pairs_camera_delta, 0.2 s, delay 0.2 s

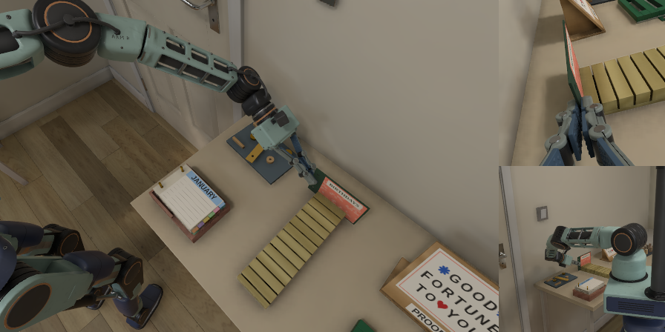R 156 26 700, 61 78 13, -70 61 -38, 2. Base. Camera 676, 2 -52 -86

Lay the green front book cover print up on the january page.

position x=-13 y=-26 z=-18 rotation rx=-0.2 ry=-0.1 rz=+0.0 grip=-2 | base forward=+0 left=+0 turn_left=+0.0
